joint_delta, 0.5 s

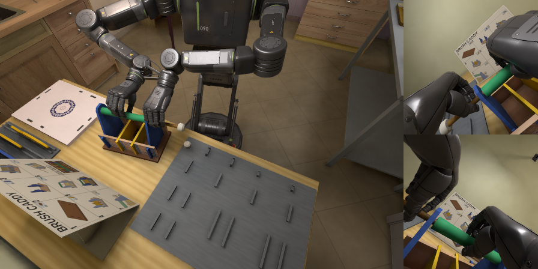R joints 70 63 -94 126 -17 -73 100, 520 -261 190, 70 -10 -70, 70 -9 71, 20, tips 9 7 125, 20 41 115, 5 43 111, -10 43 111, -24 50 106. L joints 89 1 -97 90 33 -75 86, 519 -139 182, 31 -4 -95, -92 23 -31, 6, tips 15 -25 127, 20 -47 119, 4 -44 115, -11 -43 112, -26 -53 107. Torso joints 347. Base. Camera 897 117 720, -56 -12 -82, -20 98 -1

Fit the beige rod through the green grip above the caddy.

R500500500500500500500485t499518499i500495496m500494495r500498499l500500500 L499500500500499500500512t500507499i501490502m499492503r499495502l499492501
